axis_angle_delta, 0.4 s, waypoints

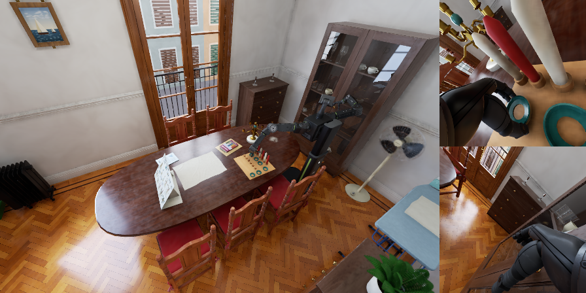R 215 -644 343, 0 0 -100, 100 0 0, 81, tips 13 -10 103, 18 89 104, 3 90 105, -11 90 102, -24 88 86. L 310 612 22, 0 0 -100, -77 63 0, 51, tips 13 -6 105, 20 -70 106, 5 -69 105, -8 -33 51, -18 -33 46. Base. Camera -795 1778 1497, 63 -41 -66, -52 -85 3

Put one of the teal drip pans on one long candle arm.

right position: 0.0 0.0 0.0
left position: 0.0 0.1 1.2; gripper: 3.6; thumb: 0.1 -1.5 -0.1; index: -0.1 0.8 0.0; middle: 0.0 0.8 -0.1; ring: 0.0 0.0 -0.3; little: 0.0 -0.1 -0.3
base: 0.0 0.0 0.0
